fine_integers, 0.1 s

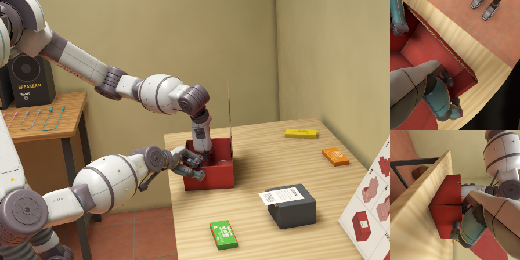R 623 23 66, 82 11 -56, 1 98 20, 0, tips 24 46 133, 27 71 136, 9 56 79. L 643 271 61, 27 80 -53, 0 55 83, 19, tips 25 -30 135, 26 -83 130, 9 -55 81. Base. Camera 641 -1610 823, -2 94 -35, 100 -1 -8
62263,2289,6593,1245,21720,2136,0,2447,4623,13287,2745,7081,13603,872,5600,7865,64262,27148,6133,1945,25521,13666,1917,2453,-2962,13497,2628,-8302,13011,863,-5538,8149,0,0,0

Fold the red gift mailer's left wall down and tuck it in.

62419,1861,6611,1238,21716,2138,0,2815,5629,12781,3053,5389,12581,874,5603,7855,64286,27864,5847,1950,25454,13774,427,2453,-4062,13097,2628,-7902,13311,863,-5438,8349,7,-12,-3
